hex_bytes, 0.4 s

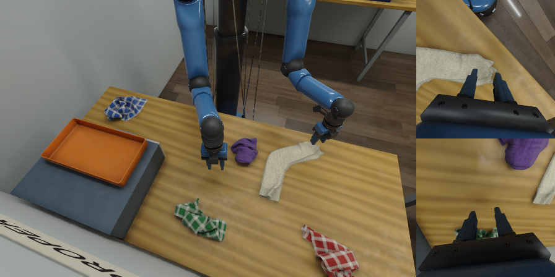R 2 757 352, 5 99 -13, 100 -6 -7, 40. L 477 823 503, 0 100 0, 97 0 23, 37. Base. Camera 885, -3 84 54, 100 4 0

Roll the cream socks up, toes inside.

80080080080080080092F7D78268ED8397FF7FBAB0800800800
